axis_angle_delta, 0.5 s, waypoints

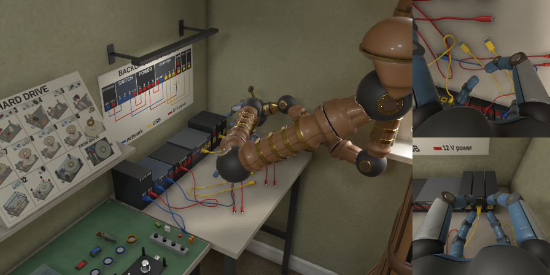R 763 -307 168, 89 0 -45, -32 -70 -64, 43, tips 0 -31 179, 31 0 179, 0 31 179, -31 0 179. L 598 -86 75, 9 -4 -99, -92 39 -10, 27, tips 0 24 163, 146 0 157, 0 -23 163, -146 0 157. Base. Camera -11 1209 1011, 45 -74 -49, -85 -52 0

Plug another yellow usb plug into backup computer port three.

right position: 0.0 0.0 0.0; rotation: -0.70 0.29 -0.66 0.2; gripper: 4.4; thumb: 0.0 0.0 0.0; index: 0.0 0.0 0.0; middle: 0.0 0.0 0.0; ring: 0.0 0.0 0.0
left position: -0.2 -4.9 -1.0; rotation: -0.97 -0.03 -0.24 7.7; gripper: 2.7; thumb: 0.0 0.0 0.0; index: 0.0 0.0 0.0; middle: 0.0 0.0 0.0; ring: -0.1 0.0 -0.1
base: 0.0 0.0 0.0
